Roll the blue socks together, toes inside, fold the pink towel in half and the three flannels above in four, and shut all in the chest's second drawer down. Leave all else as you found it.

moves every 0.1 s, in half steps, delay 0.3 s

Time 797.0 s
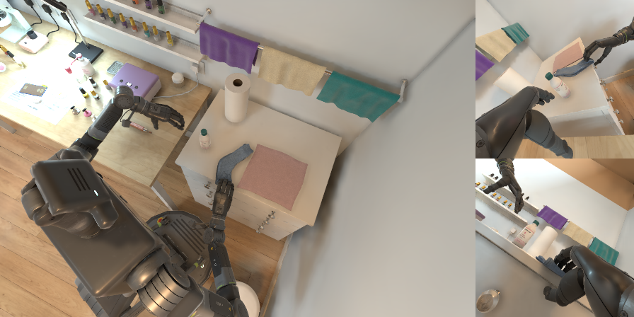C565 R495767339516549585509413549043t515520624i521578625m504578625r487575622l472577609e508736216 L435737395518598499402518505096t515512623i521394624m504394625r487393622l472396602e352735361

Rt500508498i500495499m500498499r500497500l500496500
Rt499500500i500499500m500499500r500499500l500499500
Rt500504499i500496499m500497499r500497500l500498500
Rt500496501i500498500m500498500r500501500l500502500
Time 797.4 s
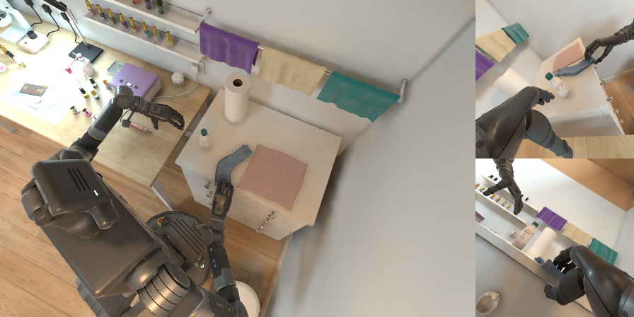C565 R495766338516549586510413548036t515523624i521573625m504573625r487571622l472573609e508736216 L435737395518598499402518505096t515512623i521394624m504394625r487393622l472396602e352735361

Rt500501500m500499500r500498500l500499500
Rt500505500i500496500m500498500
Rt500500501i500498500r500499499l500499500
R501498498500500500500t500499500m500499500r500497499l500498500
R502498501t500504499i500495499m500497499r500496500l500497500
R502496501t500501500i500495500m500496500r500498500l500498500
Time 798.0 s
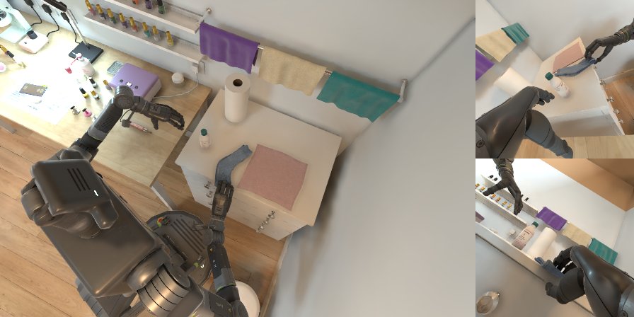C565 R495766338516549586509413548029t515528624i521571625m504572625r487569622l472570609e508736216 L435737395518598499402518505096t515512623i521394624m504394625r487393622l472396602e352735361

R502494504t500502501i500495500m500495500r500497500l500497500
R502492501t500501501i500495500m500496500r500497500
R503492503t500503500i500494500m500493500r500495500l500496500
R503492503t500505500i500494500m500495500r500494500l501494500
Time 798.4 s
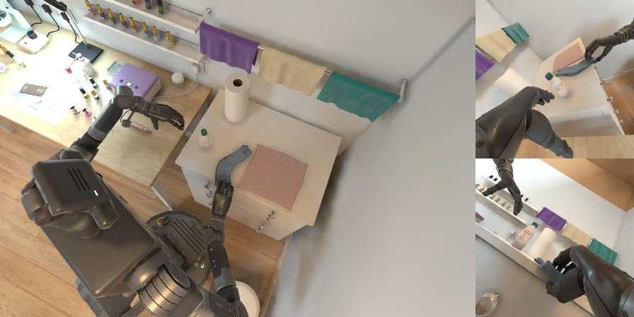C565 R495766338516549586509413548025t515529624i521569626m504570625r487566622l472568609e508736216 L435737395518598499402518505096t515512623i521394624m504394625r487393622l472396602e352735361

R502492504i500493500m500495500r500494500l501494500
R500494503t500504500i500493500m500494500r500494500l500494500
R502494501t500504500i500492499r500494500l500494500
Rt500505500i500492499m500494500r500494499l500494500
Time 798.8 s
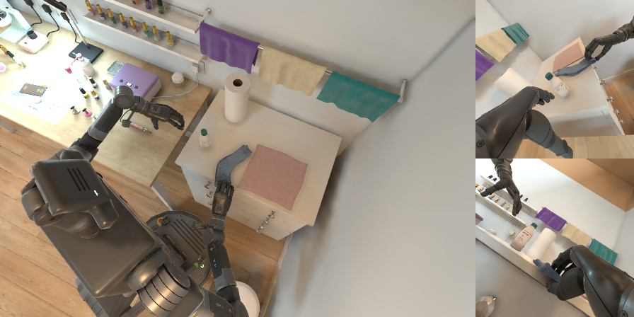C565 R495764339516549586509413548016t515533624i521563626m504564625r487561622l472562609e508736216 L435737395518598499402518505096t515512623i521394624m504394625r487393622l472396602e352735361

Rt500505500i500492499m500494499r500493499l500494500
Rt500506499i499492499m500493499r501494500l500494500
Rt500507499i499496499m500493499r501494500
Rt500504499m500493499
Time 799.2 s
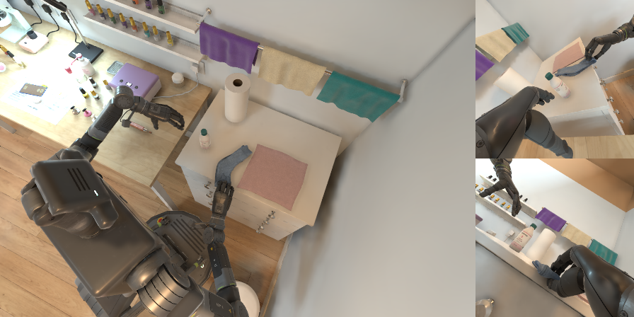C565 R495763339516549586509413548007t515536625i522557627m504558626r487554622l472554610e508736215 L435737395518598499402518505096t515512623i521394624m504394625r487393622l472396602e352735361

Rt500510497i499491497m500496498
Rt502521492i499484495m501493496r501495498
Rt503531486i498479492m501490494r501494497
Rt504533484i498477490m501489494
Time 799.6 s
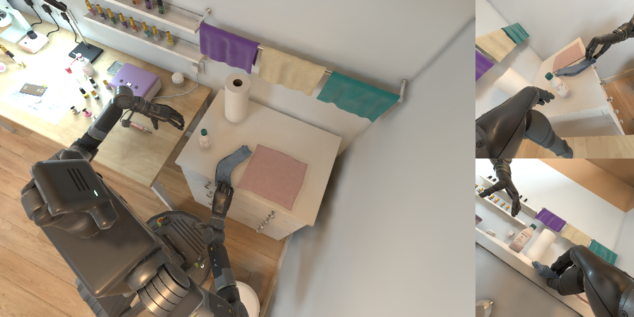C565 R495763339516549586509413548005t515536626i521557627m503556627r487550623l472550610e508736215 L435737395518598499402518505096t515512623i521394624m504394625r487393622l472396602e352735361

R500504500i495479491r501494497
Rt503532485
hold
hold
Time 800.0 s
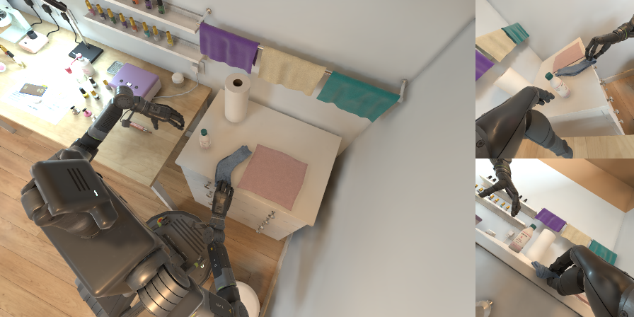C565 R495763339516548586509413548002t515538625i523555627m504556626r487549622l472549610e508736215 L435737395518598499402518505096t515512623i521394624m504394625r487393622l472396602e352735361

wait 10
R502502501494500501500
R502498501490500502500e489502491
R502494504483500505500
R502490504478500505500
R503484505472500506500
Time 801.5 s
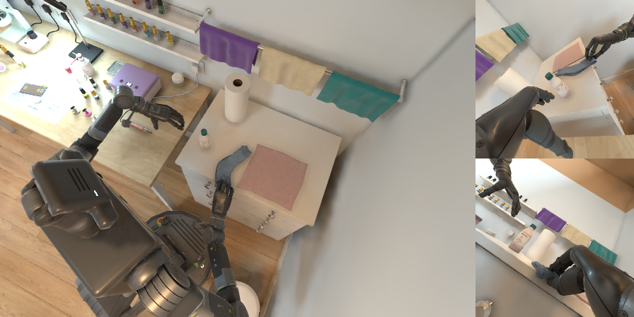C565 R495762339516549586509413548002t516538625i525554627m504556626r487548622l472549610e508736215 L435737395518598499402518505096t515512623i521394624m504394625r487393622l472396602e352735361

R502480507472500506500e523486506
R501480508469500506500e557470525
R502482510467500506500e578458540
R504486508464500507500
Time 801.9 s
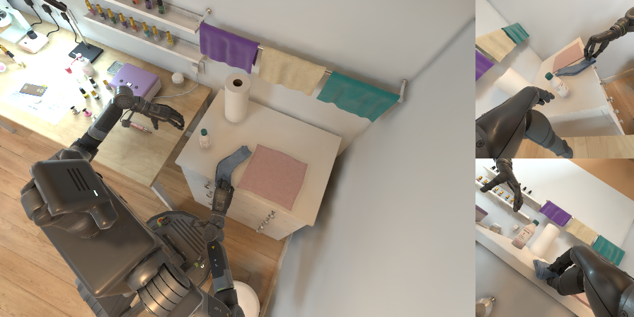C565 R496761339515561578512421560001t516539625i525554627m504556626r488545621l472549610e505736213 L435737395518598499402518505096t515512623i521394624m504394625r487393622l472396602e352734361

R504490508464498507500
R504490508462498508500
R502490510462500508500
R502490510462500508500
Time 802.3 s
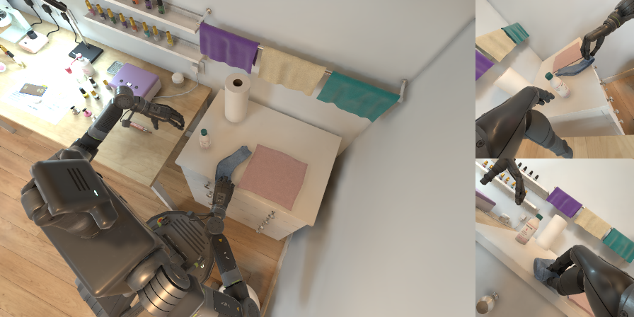C565 R496758341512577563515436575001t515538625i525554627m504555626r488544620l472549610e517730219 L435737395518598499402518505096t515512623i521394624m504394625r487393622l472396602e352734361

R501492511464500507500
R501492511464500507500
R501492511464500507500
R502492510462500508500
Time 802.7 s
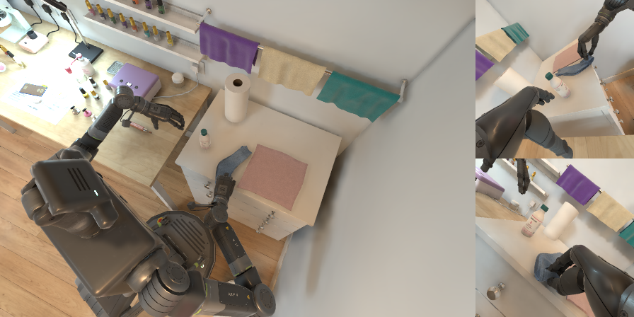C565 R496757342508590542517457589001t515538625i525553627m504555626r488544620l472549610e527722230 L435737395518598499402518505096t515512623i521394624m504394625r487393622l472396602e352734361

R504494511462500508500
R503494513465500508500
R503496513465500508500e511470566
R501496511464500507500
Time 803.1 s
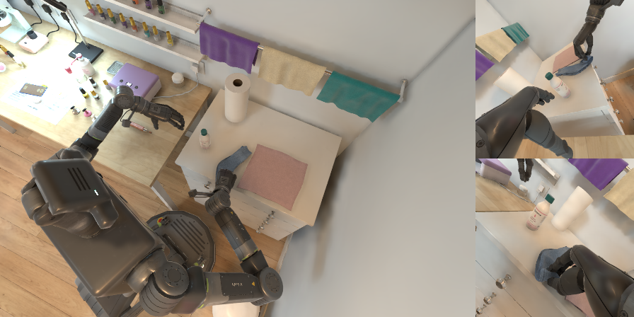C565 R496756343504598519519480596001t515538625i525553627m504555626r488544620l472549610e532717243 L435737395518598499402518505096t515512623i521394624m504394625r487393622l472396602e352734361

R502496510464500507500
R502498510464500507500
R504498511465500508500
R503498513464498507500
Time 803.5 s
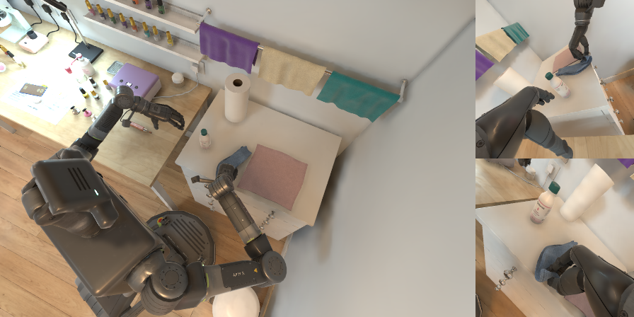C565 R496756344499600495519505598001t515538625i525553626m504555626r488544620l472549610e534712255 L435737395518598499402518505096t515512623i521394624m504394625r487393622l472396602e352734361

R504498511464498507500
R502498510465500505500
R502498510467500506500
R502500510465500508500e482476560
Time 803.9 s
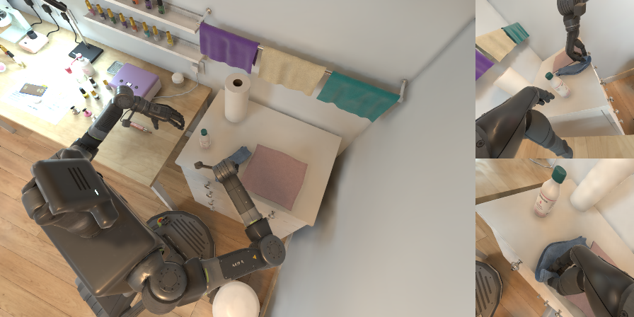C565 R497756346494596471518530594000t514538625i525553626m504555626r488544620l472549610e533708267 L435737395518598499402518505096t515512623i521394624m504394625r487393622l472396602e352734361

R502500510464500507500e479472560
R504500508465500505500
R502500510467500506500
R502502507468500508500
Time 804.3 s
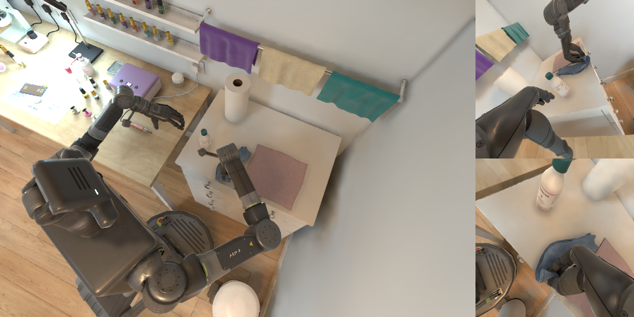C565 R497755347490586449515552584000t514538625i525553626m504555625r488544620l472549610e530705279 L435737396518598499402518505096t515512623i521394624m504394625r487393622l472396602e352735361

R502500507472500506500
R502500504479500504500
R500500503486500501500
R500500500492500501500
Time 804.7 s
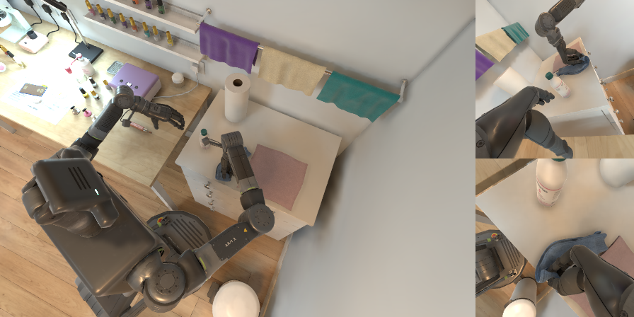C565 R497755349486571430513571569000t514539625i525552626m504555625r488544620l472549610e524701290 L435737396518598499402518505096t515512623i521394624m504394625r487393622l472396602e352734361

hold
hold
hold
hold
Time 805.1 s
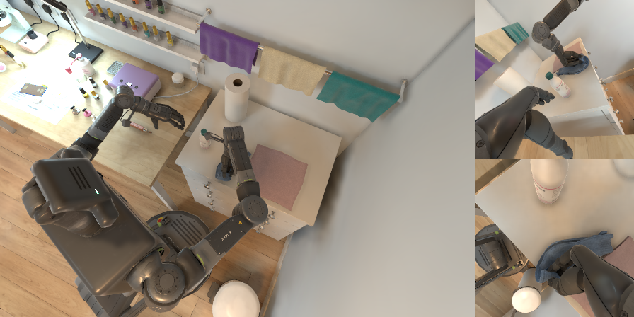C565 R497755349485562423511578561000t514539625i525552626m504555625r488544620l472549610e520700295 L435737396518598499402518505096t515512623i521394624m504394625r487393622l472396602e352735361

hold
R499498494
hold
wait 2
R502502501498500499500
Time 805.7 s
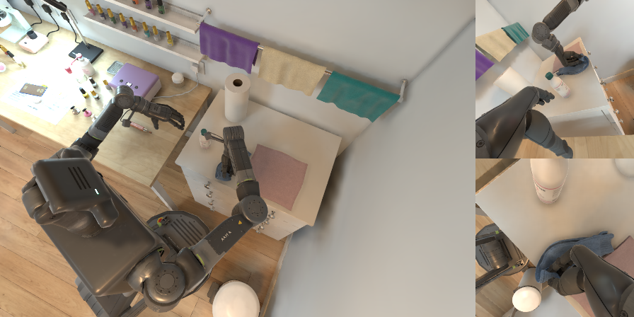C565 R497755349485562423511579561000t514539625i525552626m504555625r488544620l472549610e520700296 L435737396518598499402518505096t515512623i521394624m504394625r487393622l472396602e352735361

R502504504
R501506506
R502504507
R501502506t504524490i495487494m501494497r500504501l500502500
R500498503503498500500t502511496i496495497m500497498r499508501l500504500
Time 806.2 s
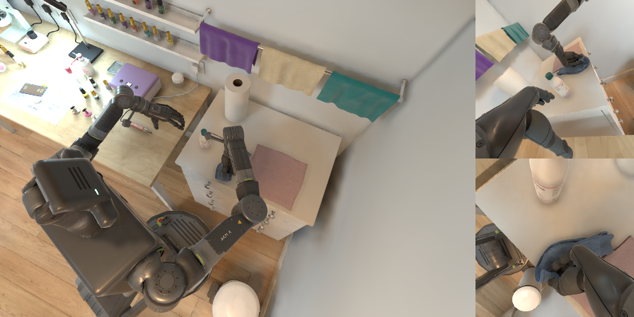C565 R497756350485561422512579560000t514539625i525552626m504555625r488544620l472549610e519700296 L435737396518598499402518505096t515512623i521394624m504394625r487393622l472396602e352735361

R502496501513498497500t502496500i497506499m500505500r500512501l500512500
R502492501527500496500t502499500i498502499m500500499r500508501l500506500
R503492503536500493500t503494500i498506499m500505500r500508500l500505499
R502492504539500493500t502497499i499503499m500502500r500505500l500503500
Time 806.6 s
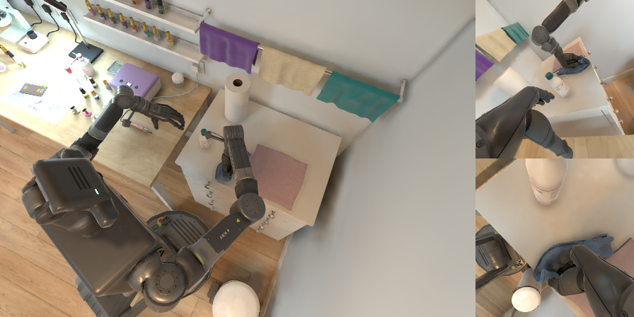C565 R497757351486562422512579560001t513539625i523554626m504556626r488548621l472551609e518700297 L435737396518598499402518505096t515512623i521394624m504394625r487393622l472396602e352735361

R502494507539500493500t501492499i499509499m500507500r500509500l500507500
R501494508541500494500t500498500i500503500m500502500r500504501l500505500
R502496507542500493500t499494500i501506500m500506500r500507500l500508500e529506451
R503496505540500491500t499495500i501505501m500506500r500506500l500508500
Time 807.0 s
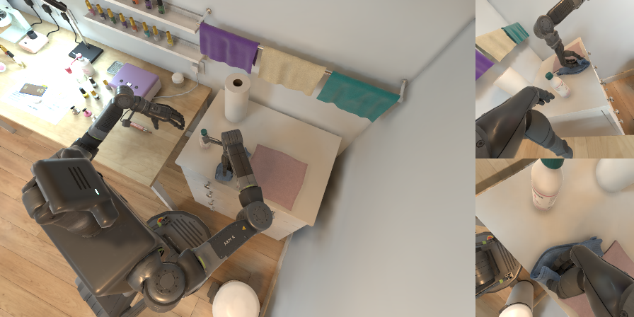C565 R498756353489577437514564576012t515533624i520560625m504560625r488559621l472560609e524702290 L435737396518598499402518505096t515512623i521394624m504394625r487393622l472396602e352735361

R503496503536500493500
R502496501535500495500
R501496498523500498500
hold
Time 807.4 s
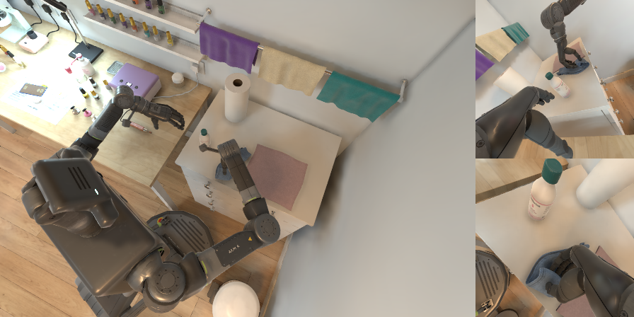C565 R499756355493592460517540590025t515527624i521567625m504567625r488567621l472569609e530703280 L435737396518598499402518505096t515512623i521394624m504394625r487393622l472396602e352734361

hold
R498500499500500500500
hold
R500498497
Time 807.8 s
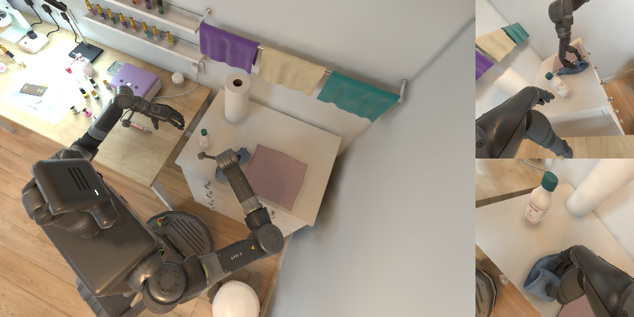C565 R499756356496597476517525595029t515525624i521569626m504569625r488569622l472572609e532705274 L435737395518598499402518505096t515512623i521394624m504394625r487393622l472396602e352734361

hold
R503494497506502499500
R503486497515502497500
R504480495525502495500
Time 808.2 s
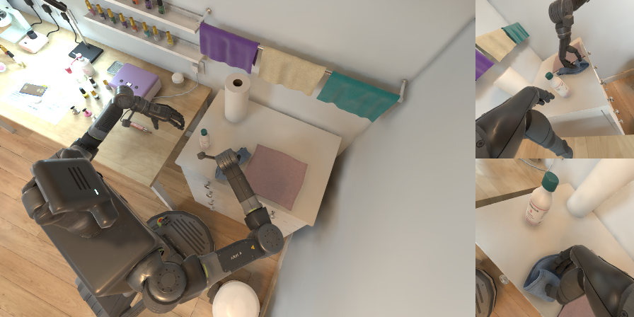C565 R499756356496597475517525595029t515525624i521569626m504569625r488569622l472572609e532705274 L435737396518598499402518505096t515512623i521394624m504394625r487393622l472396602e352734361

R502476491532504492500
R499476486536504493500t500497500i500502500m500502500r500502500l500502500
R495480478539504493500
R493488471540504491500t500495500i500505500m500505500r500505500l500505500
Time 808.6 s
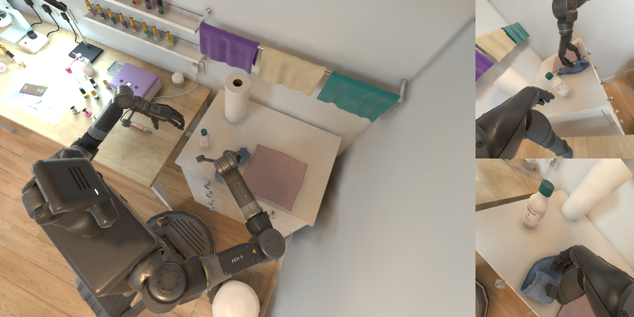C565 R499754357498599487519513597029t515525624i521569626m504569625r488569622l472572609e533706270 L435737396518598499402518505096t515512623i521394624m504394625r487393622l472396602e352734361

R491496464539506490500t500495500m500505500r500505500l500505500
R490504461539506490500t500495500i500504500m500505500r500505500l500504500
R489512460539506490500t501493500i500506500m500506500r500507500l500506500
R489520463539504490500t501496500i500504500m500504500r500504500l500504500
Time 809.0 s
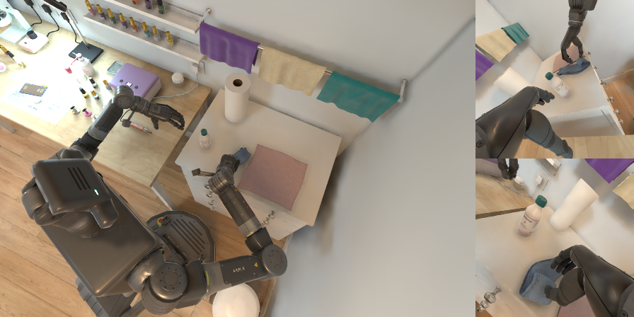C565 R498750353503599513522486597037t515521624i521573626m504573625r488573622l472576609e535710258 L435737396518598499402518505096t515512623i521394624m504394625r487393622l472396602e352734361

R488528467538504492500t500492500i500508500m500508500r500508500l501506500e468544425
R491534472535506492500t500497500i500504500m500503500r500503500l501503500e463544434
R494538479532506490500t500493500i500507500m500507500r500507500l500507500
R497538487528504491500t500494500i500506500m500505500r500505500l500504500
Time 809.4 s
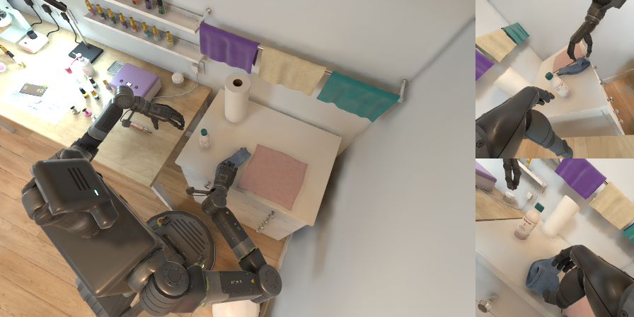C565 R496753347511592538524460589050t515514624i521579626m504579625r488580622l472582609e531719243 L435737395518598499402518505096t515512623i521394624m504394625r487393622l472396602e352734361

R499534494521502494500
R501532498514500496500l500501500
R500528500510500498500
R500524500507500498500
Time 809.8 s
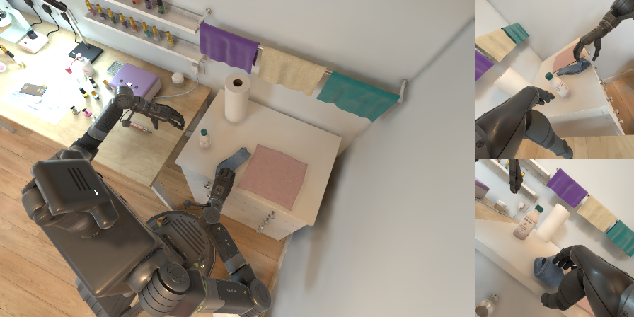C565 R495759344517581555524442578066t515507624i521588626m504587625r488588622l472589609e524727231 L435737395518598499402518505096t515512623i521394624m504394625r487393622l472396602e352735361

R500518500
R502516501
R503510500
R503508500
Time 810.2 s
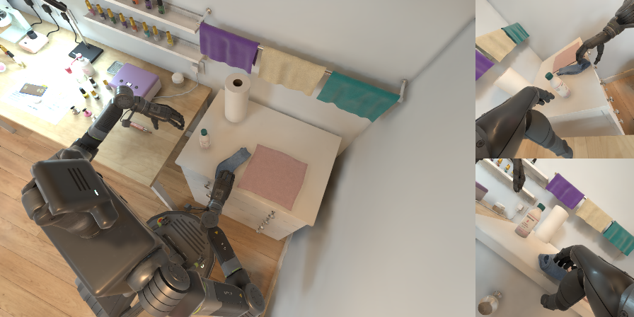C565 R495764344518577560523437574068t515505624i521589626m504588625r488588622l472590609e519731228 L435737395518598499402518505096t515512623i521394624m504394625r487393622l472396602e352735361

hold
Ri499498499m501500500
R500502500
hold
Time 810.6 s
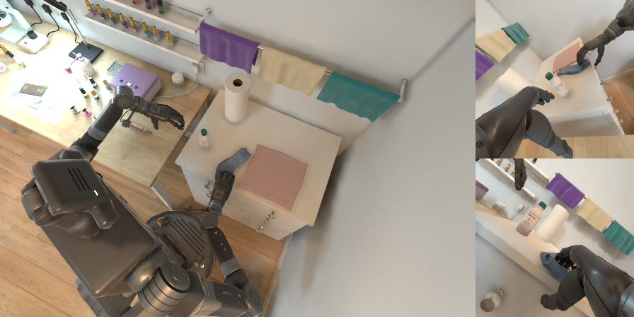C565 R495766344519577561522436574069t515505624i521590626m504589625r488589622l472590609e518732228 L435737395518598499402518505096t515512623i521394624m504394625r487393622l472396602e352735361

hold
Ri500497501
hold
Rm500499500
R501506498503500500500
R501510498507500498500t500501500i500496500m500498500
R498512496514500496500
R498512493517502495500t500502500m500497500r500499500l500499500e476514488
R495512491518504494500e475516490
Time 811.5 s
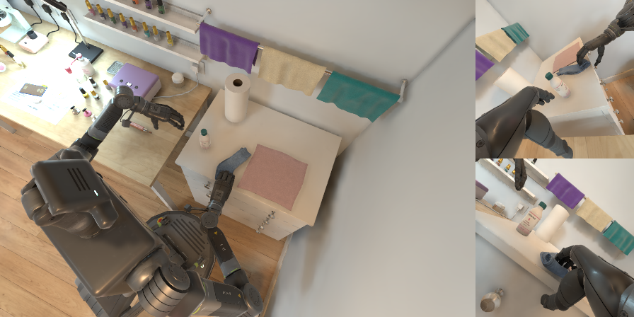C565 R495766345519577561522436573069t515505624i521589625m504589625r488589622l472590609e518732228 L435737395518598499402518505096t515512623i521394624m504394625r487393622l472396602e352735361

R495510491518506494500t500502500i500498500r500497500l500498500
R493510489518506494500t500505500i500497500m500499500r500495500l500496500
R493508489518506494500t500510500i500494500m500497500r500495500l500496500
R493506492518506494500t500503500m500495500
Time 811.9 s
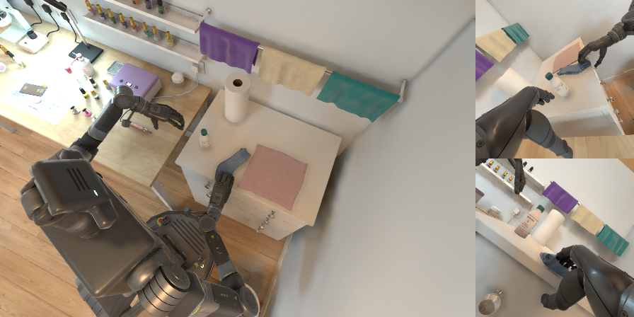C565 R495767344522569569521427566067t515507624i521589625m504589625r488588622l472589609e514735225 L435737395518598499402518505096t515512623i521394624m504394625r487393622l472396602e352734361

R493504492517504495500t500503500i500493500r500496500l500497500
R495502491513504497500i500493500m500495500r500496500l500497500
R495500491510504498500t500504500m500495500r500495500l500495500
R495498491508506496500i500494500m500495500r500495500
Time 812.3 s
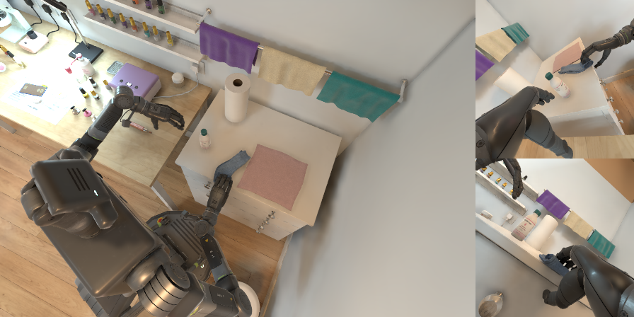C565 R494768342528559576520419555059t515514624i521588625m504587625r488584622l472585609e509738224 L435737395518598499402518505096t515512623i521394624m504394625r487393622l472396602e352734361

R495498491508506496500t500503500i500492500m500493500r500495500l500495500
R495496491t500503500i500494500m500495500r500495500
R496496492t500503500i500495500m500495500r500495500l500496500
R498496493500500500500t500503500i500495500m500495500
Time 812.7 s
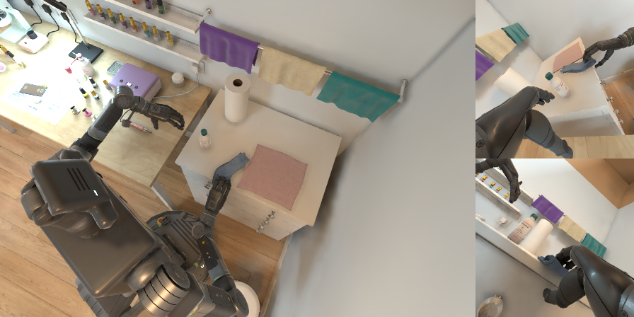C565 R493768341532551580519414548052t515516624i521584625m504583625r488579622l472580609e507739224 L435737395518598499402518505096t515512623i521394624m504394625r487393622l472396602e352734361

R499498494t500503500i500493500m500495500r500495500l500496500
R500496497t500503500i500495500m500495500
R501496498t500503500i500493500m500494500r500495500l500495500
R502496501t500503500i500495500m500494500
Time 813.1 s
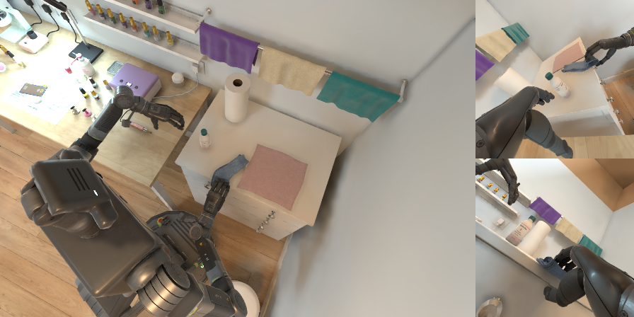C565 R492766339534549580519413545043t515520624i521579625m504577626r487574622l472575609e506740223 L435737395518598499402518505096t515512623i521394624m504394625r487393622l472396602e352734361

R503496503t500503500i499493500m500494499r500494500l500495500
R503494503t500503500m500494499
R503492503t500506500i500492499m500491499r500494499l501495500
R503492503t500510500i500488500m500495500r500494499l501495500
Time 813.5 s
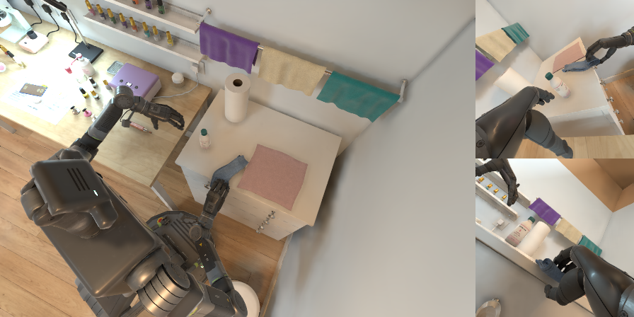C565 R492766339534549580519413545035t515523624i522574626m504572626r487569622l472570609e506739223 L435737395518598499402518505096t515512623i521394624m504394625r487393622l472396602e352734361

R503492503t500504500i500494500m500495500r500494500l500495500
R503494503t500503500i500493500m500494500r500495500l500495500
R503494503t500503500i500491499r500495500l500495500
Rt500504500m500494499r500494500l500495500
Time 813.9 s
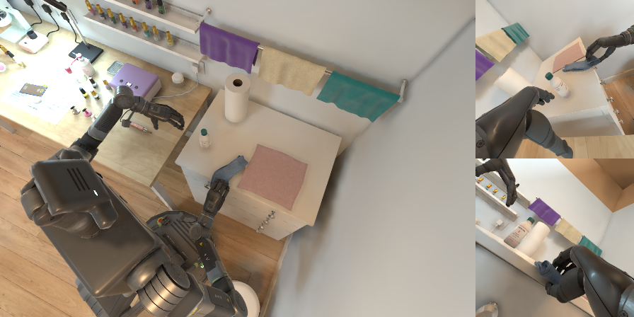C565 R492764340534549580519413545021t515530624i521566626m504566626r487562622l473564609e506739223 L435737395518598499402518505096t515512623i521394624m504394625r487393622l472396602e352734361

Rt500504500i500491499m500493499r500494500l500495500
Rt500505500i500496499r500494500l500495500
Rt500506499m500494499r500493499l500495500
Rt500508499m500493499l500495500
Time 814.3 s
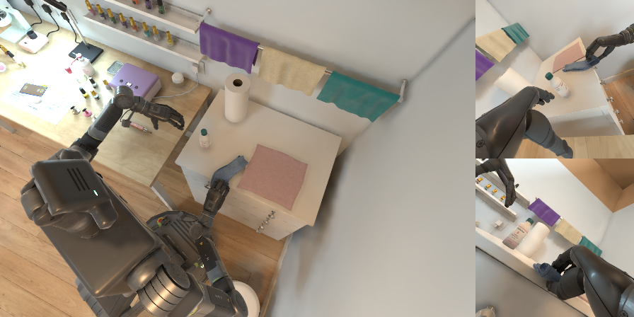C565 R492763340534549580519413545013t515533625i521561627m504561626r487556622l472557609e506739223 L435737395518598499402518505096t515512623i521394624m504394625r487393622l472396602e352734361

Rt500505499i499494499m501497499r501499499l500498500
Rt501516495i499487496m501494497r501499499l501501500
Rt502527489i498481493m501490495r501498499l501501500
Rt503532485i498478491m501488494
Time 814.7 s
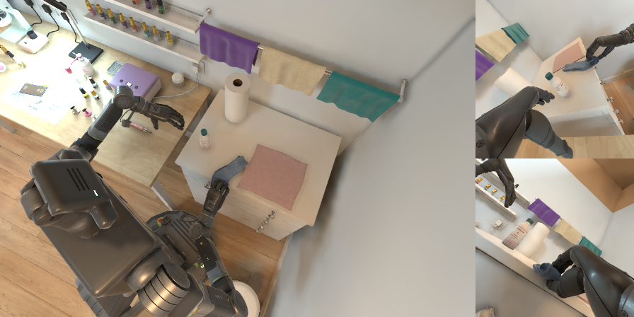C565 R492763340534549581519413545010t515534625i522561627m503558627r486550622l472551609e506739223 L435737395518598499402518505096t515512623i521394624m504394625r487393622l472396602e352734361

hold
hold
hold
R503502500495500503500
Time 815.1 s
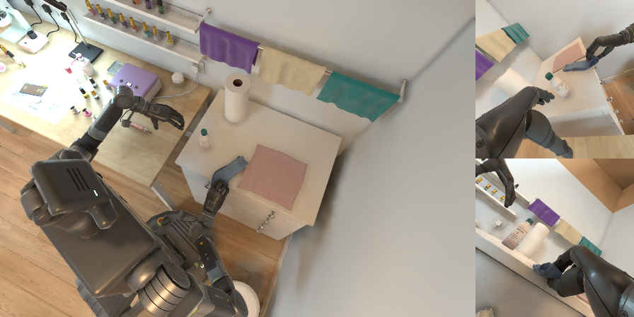C565 R492762340534549581518413545006t515539624i521560627m504559627r487551622l473551609e506739223 L435737395518598499402518505096t515512623i521394624m504394625r487393622l472396602e352734361

R502498501491502505500
R503492503484502507500
R503488503480502509500
R505484504473502511500
R505482507470502515500e518492512
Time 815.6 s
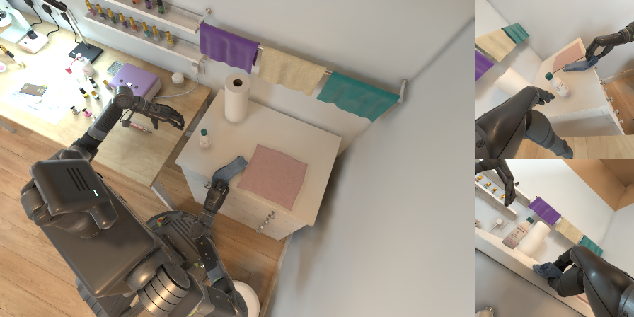C565 R492762340533552579520415548005t515539624i521560627m504559627r487551622l473551609e507739222 L435737395518598499402518505096t515512623i521394624m504394625r487393622l472396602e352734361

R504480508467502515500
R507482508467502515500
R505484509466502516500
R505486509466502516500
